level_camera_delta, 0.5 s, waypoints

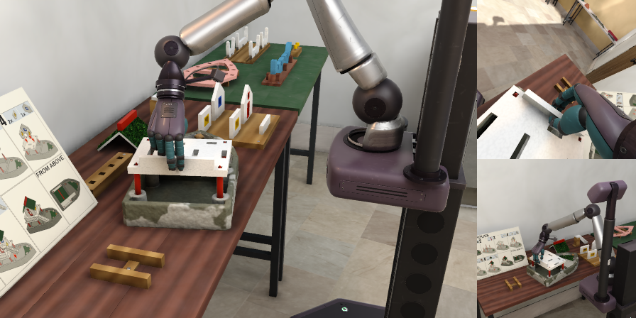R -129 487 1006, 0 100 9, -2 9 -100, 7, tips 15 35 124, 24 58 126, 7 57 126, -10 43 56, -22 42 51. Camera 635, 0 43 90, 100 -1 0

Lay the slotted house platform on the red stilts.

R499500500500500500526t500487500i500512500m500514500r500498504l501498503
